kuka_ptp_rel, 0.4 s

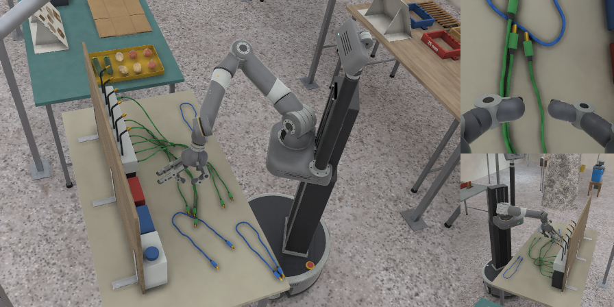R joints 38 66 83 125 117 -60 -96, 482 269 903, 12 32 -94, 93 28 22, 24, tips 0 -26 158, 30 124 157, 0 22 160, -30 124 157. Torso joints 741. Base. Camera 231 1498 2454, 5 -68 -73, -98 -17 9

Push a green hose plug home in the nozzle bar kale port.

PTP_REL {A1 -6.14, A2 5.90, A3 -0.77, A4 -8.03, A5 7.60, A6 -8.30, A7 -16.37}
GRIP(26.1)
SET_thumb({thumb_x 0.0, thumb_y -1.0, thumb_z 1.7})
SET_index({index_x 0.0, index_y 0.8, index_z -1.0})
SET_middle({middle_x 0.0, middle_y 6.0, middle_z 1.6})
SET_ring({ring_x 0.0, ring_y 1.3, ring_z -1.6})
